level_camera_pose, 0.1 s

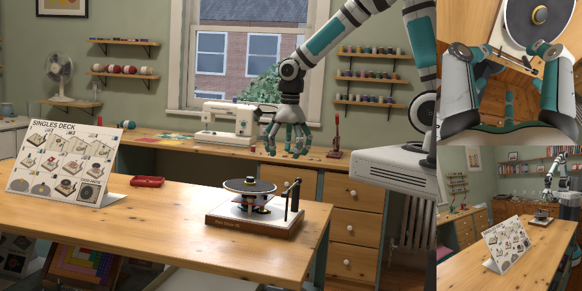R 229 275 1525, 0 100 1, 75 0 66, 101, tips 0 -59 147, 55 -18 147, 34 47 147, -34 47 147, -55 -18 147. Base. Camera 538, 1 17 98, 100 -5 0
R557569631500600501575500566101t500500500i500500500m500500500r500500500l500500500 B500500500

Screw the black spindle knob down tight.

R559572630500600500575500566110t500496500i505498500m503504500r497504500l495498500
